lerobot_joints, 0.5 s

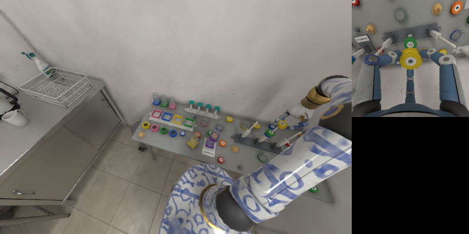R joints 37 34 11 77 -7 69 -76, 522 -263 1063, 0 0 -100, 64 77 0, 47, tips 0 -30 146, 27 16 147, -28 16 146. Torso joints 576. Base. Camera 10 174 1592, 56 19 -80, 32 -95 0
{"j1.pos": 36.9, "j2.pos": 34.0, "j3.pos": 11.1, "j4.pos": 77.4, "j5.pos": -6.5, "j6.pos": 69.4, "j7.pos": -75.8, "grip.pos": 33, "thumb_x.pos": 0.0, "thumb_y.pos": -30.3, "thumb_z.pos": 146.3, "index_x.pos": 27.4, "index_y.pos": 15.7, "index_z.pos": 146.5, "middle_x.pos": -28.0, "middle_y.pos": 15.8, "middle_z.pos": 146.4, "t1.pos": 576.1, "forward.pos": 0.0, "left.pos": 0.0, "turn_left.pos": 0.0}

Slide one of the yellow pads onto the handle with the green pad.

{"j1.pos": 37.0, "j2.pos": 35.6, "j3.pos": 10.8, "j4.pos": 81.0, "j5.pos": -6.9, "j6.pos": 64.3, "j7.pos": -75.7, "grip.pos": 22, "thumb_x.pos": 0.0, "thumb_y.pos": -22.2, "thumb_z.pos": 143.8, "index_x.pos": 16.6, "index_y.pos": 9.6, "index_z.pos": 143.0, "middle_x.pos": -17.0, "middle_y.pos": 9.8, "middle_z.pos": 142.9, "t1.pos": 576.1, "forward.pos": 0.0, "left.pos": -0.1, "turn_left.pos": 0.0}
